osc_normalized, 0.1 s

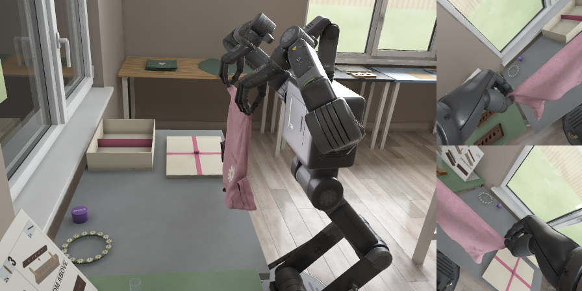R 294 -119 468, 0 0 -100, 99 17 0, 0, tips 17 48 121, 20 60 126, 4 55 124, -12 52 122, -27 54 109. L 292 168 468, 0 0 -100, -98 17 0, 0, tips 15 -43 122, 20 -59 125, 4 -58 125, -13 -53 122, -27 -54 109. Base. Camera 555 1173 812, -16 -90 -41, -99 15 5

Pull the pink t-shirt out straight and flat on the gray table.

[-0.038, 0.001, -0.001, 0.000, 0.000, 0.000, 0.99, 0.000, 0.000, 0.000, 0.000, 0.000, 0.000, 0.000, 0.000, 0.000, 0.000, 0.000, 0.000, 0.000, 0.000, 0.000, -0.039, 0.001, -0.002, 0.000, 0.000, 0.000, 1.00, 0.000, 0.000, 0.000, 0.000, 0.000, 0.000, 0.000, 0.000, 0.000, 0.000, 0.000, 0.000, 0.000, 0.000, 0.000, 0.000, 0.000, 0.000]
